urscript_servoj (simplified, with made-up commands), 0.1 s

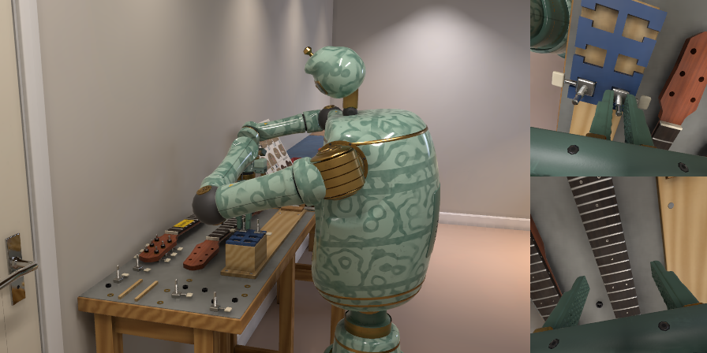R joints 115 71 -119 90 -112 93 -99, 469 -474 101, -1 0 -100, -100 3 1, 76. L joints 77 2 -75 101 126 -139 -121, 367 -54 112, -2 1 -100, 100 4 -2, 14. Torso joints 326. Base. Camera -90 1447 606, 25 -94 -22, -97 -26 1
right: servoj([2.0008, 1.2332, -2.0739, 1.5657, -1.9583, 1.6290, -1.7349])
right: rq_move(79)
left: servoj([1.3446, 0.0264, -1.3048, 1.7630, 2.1984, -2.4180, -2.1074])
left: rq_move(222)
set_torso([0.326])
set_base([0.000, 0.000, 0.0000])

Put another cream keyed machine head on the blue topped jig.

left: servoj([1.3475, 0.0232, -1.3055, 1.7592, 2.1991, -2.4187, -2.1073])
left: rq_move(206)
set_base([0.000, 0.000, 0.0001])
